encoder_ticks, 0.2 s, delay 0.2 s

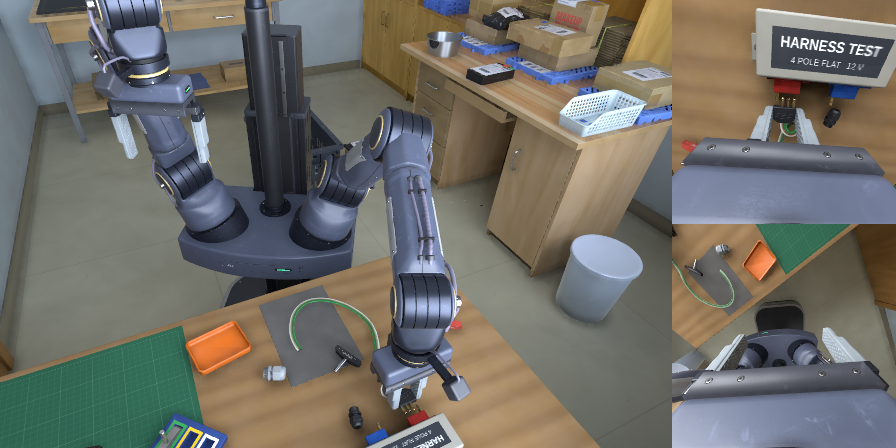R joints -49 21 -9 57 -13 115 35, 372 -63 338, 0 0 -100, 0 -100 0, 110. L joints 6 40 -4 61 -18 77 24, 580 344 39, 0 0 -100, 50 -87 0, 31. Torso joints 329. Base. Camera 973 265 697, -78 -7 -63, -10 100 1
1495,2282,1942,2693,1895,3360,2447,110,2119,2504,2000,2737,1846,2919,2324,31,329,0,0,2048

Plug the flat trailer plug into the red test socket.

1495,2282,1942,2693,1895,3360,2447,110,2121,2509,2002,2727,1846,2924,2316,1,329,0,0,2048
